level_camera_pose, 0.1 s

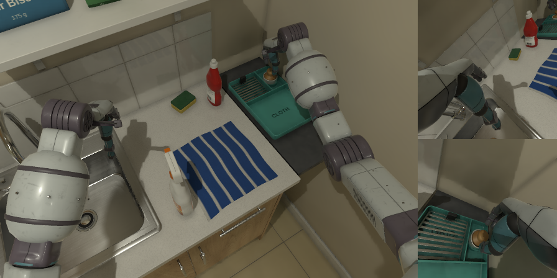R 245 830 947, 10 99 3, -23 0 97, 53, tips 21 21 153, 30 94 154, 6 95 155. L -315 704 509, 0 100 0, 12 0 -99, 119, tips 21 14 152, 30 -130 154, 6 -130 154. Base. Camera 934, -2 82 57, 100 3 0
R561707487510599503477500597053t500500500i500500500m500500500 L421676377500600500512500401119t500500500i500500500m500500500 B500500500

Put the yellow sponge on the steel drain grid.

R555704479508600505474498597060t500496500i500505500m500505499
